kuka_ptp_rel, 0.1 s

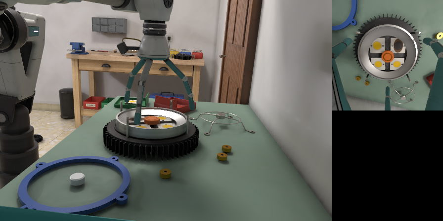R joints 118 53 -100 120 104 -90 -13, 537 -209 82, 0 0 -100, 20 98 0, 175, tips 0 -114 188, 99 57 188, -99 57 188. Torso joints 255. Base. Camera 612 -910 294, -5 96 -28, 100 7 4

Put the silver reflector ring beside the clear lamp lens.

PTP_REL {A1 0.02, A2 0.04, A3 -0.45, A4 0.14, A5 -0.23, A6 0.39, A7 0.02}
